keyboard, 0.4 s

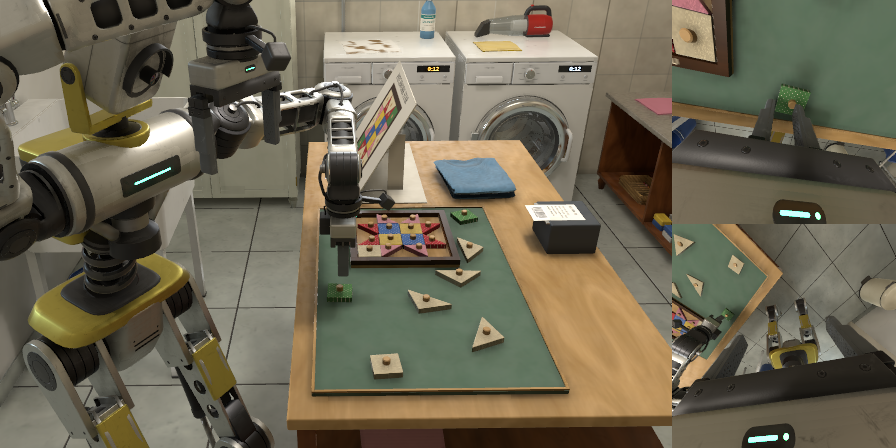R -123 305 770, 0 100 0, -56 0 -83, 110. L 10 674 1075, 0 100 0, -2 0 -100, 25. Base. Camera 743, 0 48 88, 100 1 0

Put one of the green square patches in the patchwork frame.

L> a6 f12 s11 q1
